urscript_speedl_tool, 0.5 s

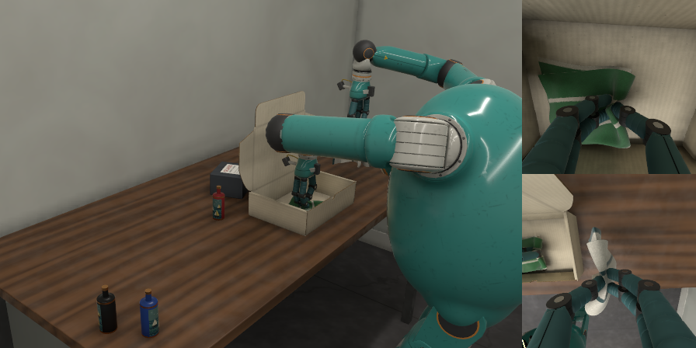R 328 481 1640, 0 100 0, 60 0 80, 0, tips 0 -13 146, 12 4 147, -12 3 147. L 156 673 1446, 0 100 -1, 60 1 80, 0, tips 0 11 145, 12 -4 146, -12 -3 147. Base. Camera 704, 1 38 93, 100 -3 0

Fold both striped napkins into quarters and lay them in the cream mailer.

speedl(in_tool([0.000, 0.000, 0.000, 0.00, 0.00, 0.00]), a=5) # right
rq_move(255) # right
set_thumb([0.000, 0.000, 0.000]) # right
set_index([0.000, 0.000, 0.000]) # right
set_middle([0.000, 0.000, 0.000]) # right
speedl(in_tool([0.001, 0.012, 0.003, 0.00, 0.00, 0.00]), a=5) # left
rq_move(201) # left
set_thumb([0.000, 0.023, 0.004]) # left
set_index([0.000, -0.026, 0.003]) # left
set_middle([0.000, -0.029, 0.002]) # left
set_base([0.000, 0.000, 0.000])
